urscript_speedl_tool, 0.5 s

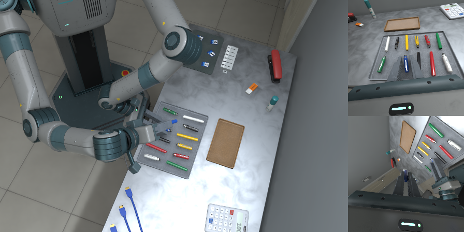R 31 1015 497, 61 58 54, -75 64 16, 11. L 33 1239 591, 79 59 -17, -20 0 -98, 25. Camera 1263, 5 89 46, 100 -6 0

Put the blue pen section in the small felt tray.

speedl(in_tool([0.000, 0.001, 0.001, 0.00, 0.00, -1.37]), a=5) # right
rq_move(252) # right
speedl(in_tool([-0.001, 0.000, 0.001, 0.00, 0.00, 0.00]), a=5) # left
rq_move(255) # left
